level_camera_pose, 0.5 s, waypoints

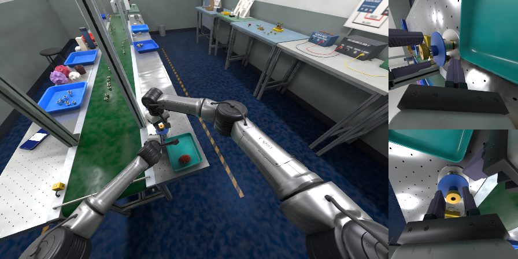R -175 513 454, 0 100 0, -69 0 -73, 38. L -187 558 400, -5 56 83, 3 83 -56, 0. Base. Head -38 50. Camera 590, 0 77 64, 100 0 0
R456628363500600500431500427038 L453639350495556583503583444000 B500500500 E500500

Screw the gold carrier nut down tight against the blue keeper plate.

R456628364500600500440500420000
